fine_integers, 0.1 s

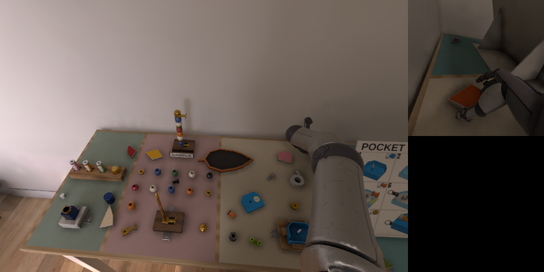R 420 -649 22, 25 -51 -83, -90 -44 0, 51, tips 13 -4 104, 13 82 105, 5 37 62, -9 34 55. Base. Head -22 46. Camera 126 -33 654, 65 -26 -72, -37 -93 0
41973,-64944,2242,23234,-14412,7125,5080,1292,-380,10412,1297,8222,10486,514,3696,6228,-858,3383,5530,0,0,0,-3795,7977

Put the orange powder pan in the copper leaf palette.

41997,-64895,1695,23239,-14412,7133,5042,1287,-376,10415,1303,8217,10489,494,3635,6274,-860,3383,5520,8,-1,4,-3788,7977
